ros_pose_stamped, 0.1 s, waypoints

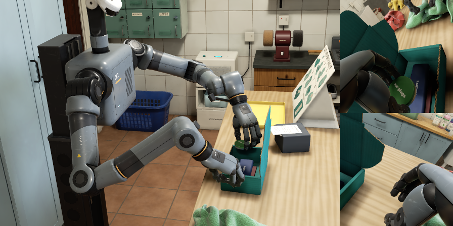R 554 -302 962, 1 31 -95, 100 -5 0, 32, tips 17 22 123, 26 71 125, 6 71 124, -13 40 67. L 580 -41 963, 1 0 -100, -60 80 -1, 50, tips 16 -14 124, 27 -81 125, 6 -79 124, -15 -74 121. Base. Camera 703 -1454 1688, -25 89 -39, 97 24 -5
right_pose: {position: {x: 0.5537, y: -0.3020, z: 0.9622}, orientation: {x: -0.717, y: -0.679, z: -0.114, w: 0.111}}
right_gripper: {position: 0.0323}
right_thumb: {thumb_x: 0.0166, thumb_y: 0.0220, thumb_z: 0.1234}
right_index: {index_x: 0.0257, index_y: 0.0707, index_z: 0.1249}
right_middle: {middle_x: 0.0056, middle_y: 0.0710, middle_z: 0.1245}
right_ring: {ring_x: -0.0131, ring_y: 0.0405, ring_z: 0.0668}
left_pose: {position: {x: 0.5799, y: -0.0412, z: 0.9628}, orientation: {x: -0.319, y: 0.948, z: -0.002, w: 0.003}}
left_gripper: {position: 0.0497}
left_thumb: {thumb_x: 0.0163, thumb_y: -0.0140, thumb_z: 0.1236}
left_index: {index_x: 0.0267, index_y: -0.0813, index_z: 0.1250}
left_middle: {middle_x: 0.0056, middle_y: -0.0789, middle_z: 0.1242}
left_ring: {ring_x: -0.0150, ring_y: -0.0742, ring_z: 0.1211}
base: {forward: 0.0000, left: 0.0000, turn_left: 0.000}

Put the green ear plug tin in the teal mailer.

right_pose: {position: {x: 0.5535, y: -0.3012, z: 0.9624}, orientation: {x: -0.716, y: -0.679, z: -0.115, w: 0.111}}
right_gripper: {position: 0.0325}
right_thumb: {thumb_x: 0.0165, thumb_y: 0.0216, thumb_z: 0.1234}
right_index: {index_x: 0.0253, index_y: 0.0708, index_z: 0.1249}
right_middle: {middle_x: 0.0056, middle_y: 0.0707, middle_z: 0.1244}
right_ring: {ring_x: -0.0133, ring_y: 0.0405, ring_z: 0.0661}
left_pose: {position: {x: 0.5803, y: -0.0734, z: 0.9558}, orientation: {x: -0.318, y: 0.948, z: -0.005, w: 0.003}}
left_gripper: {position: 0.0350}
left_thumb: {thumb_x: 0.0176, thumb_y: -0.0259, thumb_z: 0.1225}
left_index: {index_x: 0.0258, index_y: -0.0728, index_z: 0.1235}
left_middle: {middle_x: 0.0056, middle_y: -0.0763, middle_z: 0.1237}
left_ring: {ring_x: -0.0152, ring_y: -0.0740, ring_z: 0.1212}
base: {forward: -0.0001, left: 0.0000, turn_left: 0.000}
